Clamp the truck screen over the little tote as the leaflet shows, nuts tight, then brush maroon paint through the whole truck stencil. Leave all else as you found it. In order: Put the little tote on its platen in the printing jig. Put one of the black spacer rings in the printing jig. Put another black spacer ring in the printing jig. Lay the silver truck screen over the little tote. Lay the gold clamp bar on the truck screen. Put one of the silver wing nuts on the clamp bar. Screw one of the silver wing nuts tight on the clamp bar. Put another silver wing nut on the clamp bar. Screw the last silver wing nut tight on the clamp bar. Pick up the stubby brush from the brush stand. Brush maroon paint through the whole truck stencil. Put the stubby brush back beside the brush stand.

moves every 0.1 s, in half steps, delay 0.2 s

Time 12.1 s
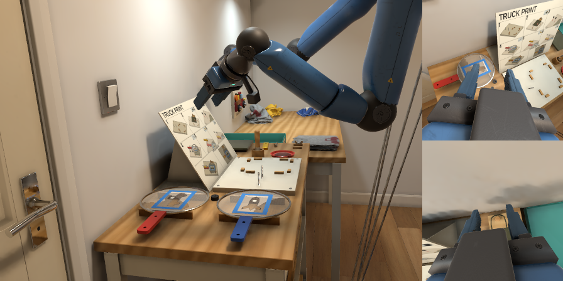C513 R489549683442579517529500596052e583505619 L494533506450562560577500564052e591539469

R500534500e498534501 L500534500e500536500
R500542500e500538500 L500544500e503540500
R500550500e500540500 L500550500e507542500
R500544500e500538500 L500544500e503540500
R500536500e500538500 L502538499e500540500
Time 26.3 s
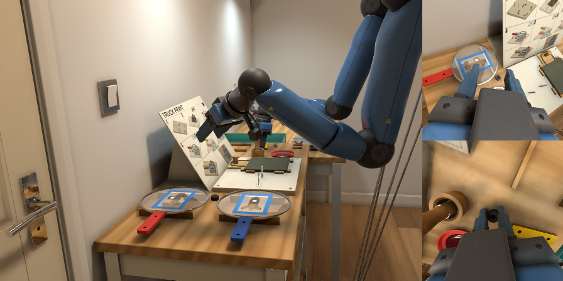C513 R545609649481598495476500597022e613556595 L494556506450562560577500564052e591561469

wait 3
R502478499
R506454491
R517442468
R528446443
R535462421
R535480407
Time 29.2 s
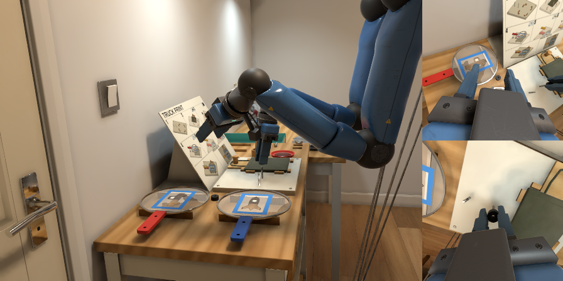C513 R535591552480598495475500597022e621561569 L494556506450562560577500564052e591561469

hold
hold
R500504500
R500510500
R500514500
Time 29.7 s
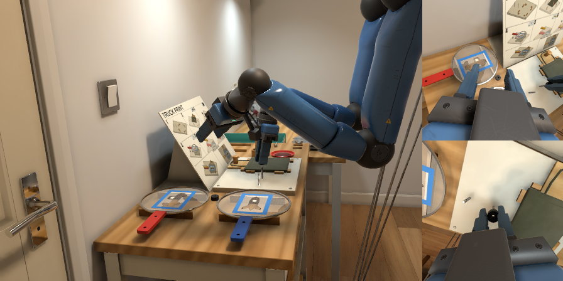C513 R535592552480598495475500597022e621561569 L494556506450562560577500564052e591561469

R500520500
R500536500
R500548500
R500542500
R503530500
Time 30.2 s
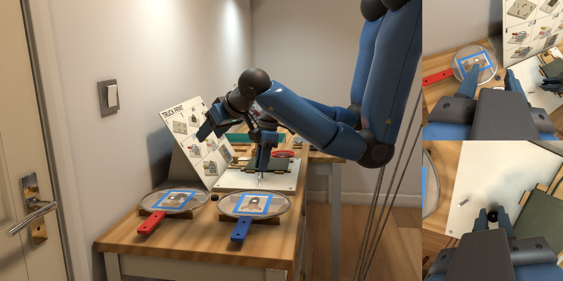C513 R535600552481598495475500597022e623561569 L494556506450562560577500564052e591561469

R503514500500500500500
R500504500
hold
hold
R500500500500500500522
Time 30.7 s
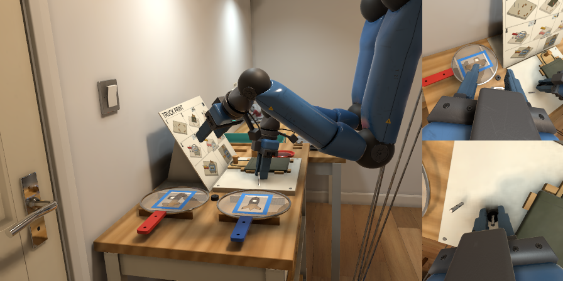C513 R535604552481598495475500597022e624561569 L494556506450562560577500564052e591561469

hold
hold
hold
hold
hold
R501486502 L501506502499496496492
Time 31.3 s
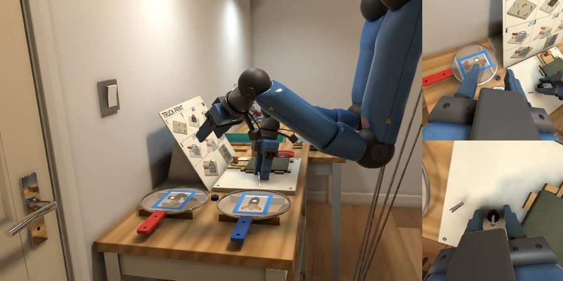C513 R535604552481598495475500597044e624561569 L494556506450562560577500564052e591561469

R501462502 L501518509498490487500
R505438511500496500492 L502534516495480476500
R512422528502492499500 L502546520493472469500
R521432554503486500500 L503552522492466464500
R529460580503478500500 L503554525491464463500
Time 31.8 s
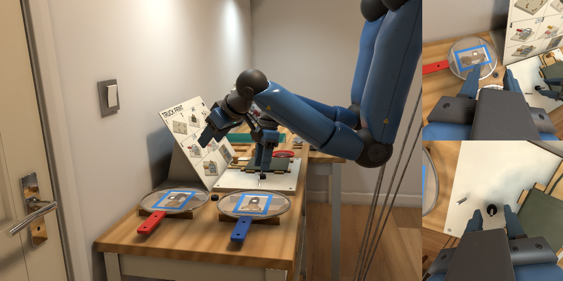C513 R536594554481598495473500596044e623561569 L494561509453570554569492572044e590561470

R534488593504472499500 L503554525490462465500
R533504599504470499500 L505554524488460469500
R534514601504472499500 L505556524486458470500
R533516602504472499500 L505554524486456473500
R530516601504472499500 L503554522485454476500
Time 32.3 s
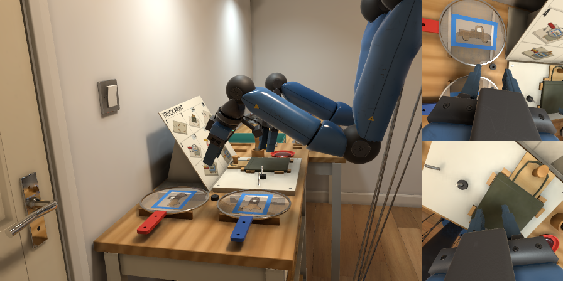C513 R544588577482598493452497588036e627562572 L495577515463588530534482592044e586560475

R528516602507472500500 L503552522484454477500
R525516602507472500500 L503550522483456480500
R524516603506474498500 L503550522484456484500
R524514603506474498500 L503546518488466489500
R522514604506474498500 L501540509493480493500
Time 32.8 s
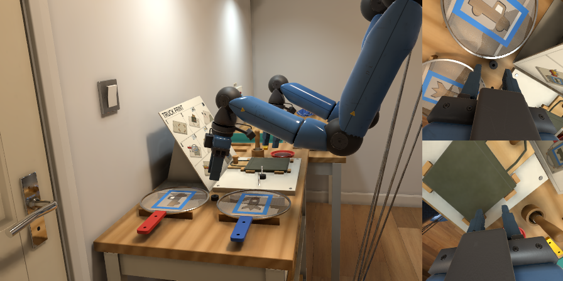C513 R552592608484598492429494570036e628562577 L496593522477597501485496599044e577556485

R521514605506474498500 L500528503
R518510605505474497500 L500512500500498500500
R512508604502472496500
R506506606502472496500
R502504606499474496500
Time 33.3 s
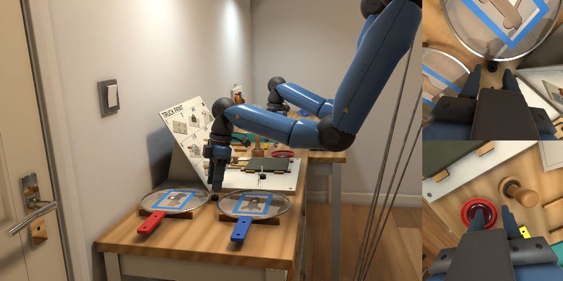C513 R557595636488599492413493549036e620559588 L496599523481598495476500597044e575555487

R499500606498474494500
R495498604498474494500
R493496598497476495500
R495504579498480497500
R496518547499488498500
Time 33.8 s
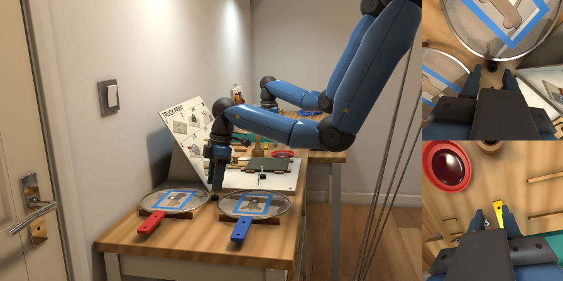C513 R557596662494599487404498528036e610552605 L496599523481598495476500597044e575555486

R499522520500494500500
R499510506
hold
hold
hold
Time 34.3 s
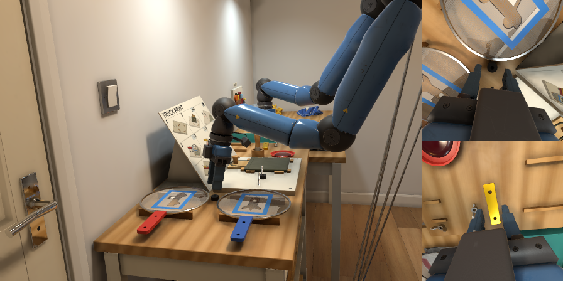C513 R556599672496599485402499520036e605544616 L496599523481598495476500597044e575555487

hold
L498522501
L496542501
L494544499
L494534499
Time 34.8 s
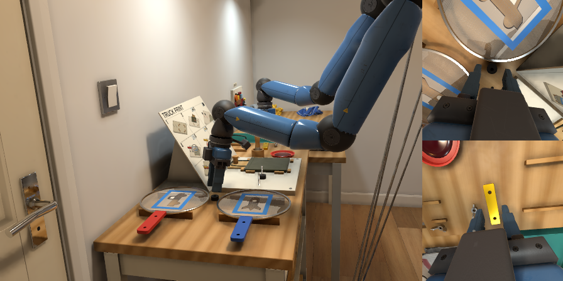C513 R556599672496599485402499520036e605545615 L495604523481598495476500597044e575555486

L497520500
hold
hold
L502498499500500500460
L502498499500500500460
L502500499500500500460
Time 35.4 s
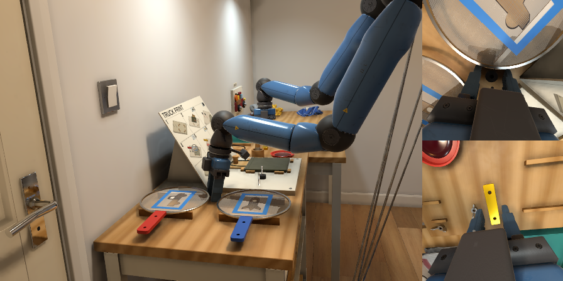C513 R556599671496599485402499520036e605545615 L494609523481598495476500597044e575555486

L500500500500500500463
hold
hold
hold
hold
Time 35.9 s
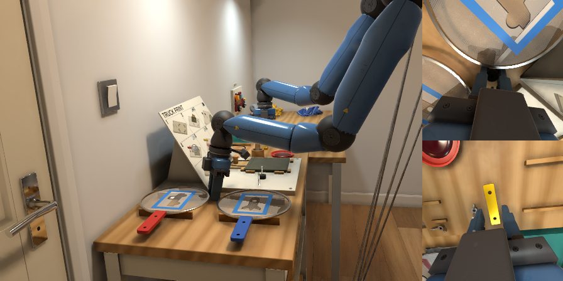C513 R556599671496599485402499520036e605545615 L494609523481598495476500597023e575555486

L512478504
L527456510500498500500
L554450521503498500500
L578452531503498500500
L591452536
L594450536499500498500
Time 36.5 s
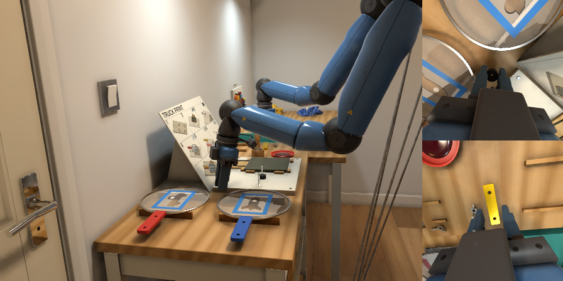C513 R556599671496599485402499520036e605544615 L505599528480598496475498597023e582557485

L595458534499502498500
L588468531499502498500
L565492523
L538514512499500498500
L518516505
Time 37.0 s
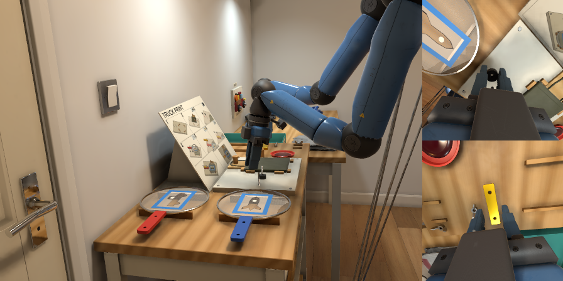C513 R556599672496599485402499520036e605544615 L527589536480598496475499597023e590559485

hold
hold
hold
L500504500
L500508500
L500510500
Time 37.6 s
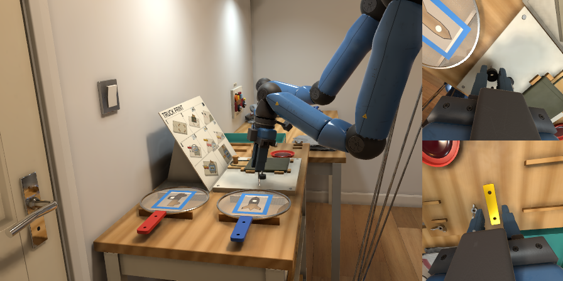C513 R556599671496599485402499520036e605544615 L530592537480598495475500597023e593560484

L500512500
L500520500
L500528500
L502536499
L502540499
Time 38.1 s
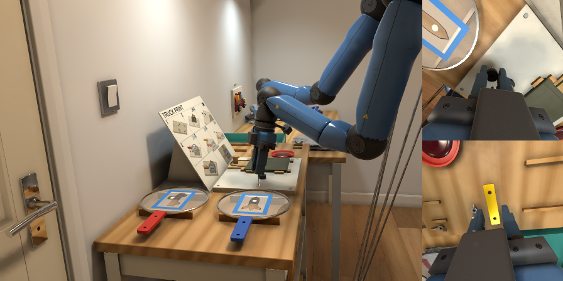C513 R556599671496599485402499520036e605545615 L530596537481598495475500597023e594560483

L500534500500500500500
L500522500
L500510500
hold
hold
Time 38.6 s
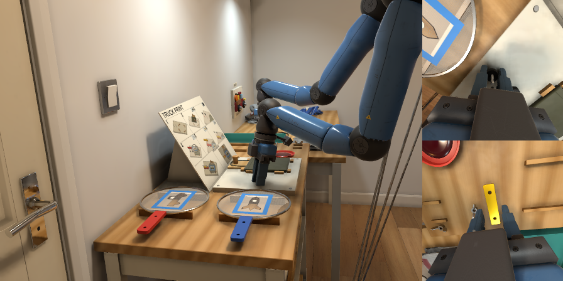C513 R556599671496599485402499520036e605545615 L530604537481598495475500597023e595561482

L500502500500500500521
hold
hold
hold
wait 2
L497490495500504500510
